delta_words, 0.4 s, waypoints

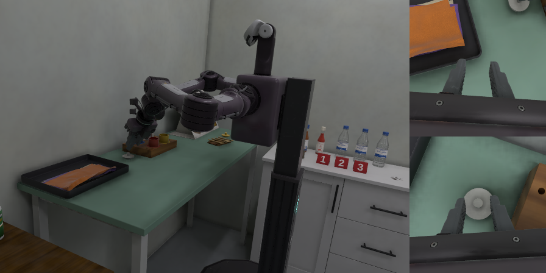R -317 429 1371, -54 84 -1, -1 0 100, 34. L -256 347 1160, -39 84 38, 71 0 71, 33. Base. Camera 489, 2 25 97, 100 -8 0

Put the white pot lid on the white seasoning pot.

R left 8 down 31 tipaway 0 L right 0 B500500500
